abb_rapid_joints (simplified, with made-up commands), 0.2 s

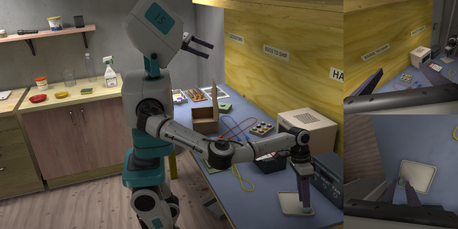R joints 74 41 -73 61 -117 89 -156, 601 -415 55, 9 -22 -97, 12 97 -21, 32. L joints 50 82 21 136 -80 89 29, 367 293 485, 87 -27 -42, -34 -93 -12, 128. Torso joints 392. Base. Camera 141 -1241 859, 0 90 -43, 99 -4 -9
T_ROB_R: MoveAbsJ [73.7,41.3,-72.7,60.7,-117.3,88.6,-155.8], v10, fine, tool0;
T_ROB_R: g_MoveTo 31.7;
T_ROB_L: MoveAbsJ [49.6,81.7,20.8,135.9,-79.9,89.5,29.3], v10, fine, tool0;
T_ROB_L: g_MoveTo 128.0;
Set_torso [392.4];
Set_base [0.0,0.0,0.0];

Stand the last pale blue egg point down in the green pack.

T_ROB_R: MoveAbsJ [72.4,40.7,-73.1,59.6,-117.6,86.9,-155.2], v100, fine, tool0;
T_ROB_L: MoveAbsJ [49.6,81.6,20.9,135.9,-80.0,89.5,29.3], v10, fine, tool0;
Set_base [-0.2,-0.1,0.0];
